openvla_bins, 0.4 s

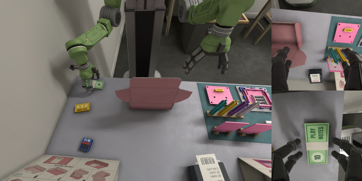R -258 -45 795, 2 55 84, 12 -83 54, 76, tips 18 -46 147, 18 46 147, -18 46 146, -18 -46 146. L 291 -93 561, 1 68 73, 100 1 -2, 126, tips 18 74 147, 18 -74 147, -18 -74 146, -18 74 147. Base. Camera 661, -1 -55 -84

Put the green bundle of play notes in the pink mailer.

128 131 133 128 128 128 152 128 129 128 128 127 128 128 127 128 128 129 128 128 128 128 128 128 128 255 128 128 128 128 128 128 128 128 128 128 128 128 128 128 128
